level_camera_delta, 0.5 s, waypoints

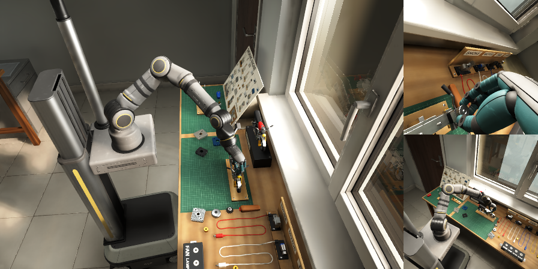R 102 860 716, 0 100 1, 51 1 -86, 9, tips 12 27 104, 20 50 106, 5 48 104. Base. Camera 998, -3 68 73, 100 5 0

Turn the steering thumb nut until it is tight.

R501500501499588501491t502510497i498492497m500497499 B500500500
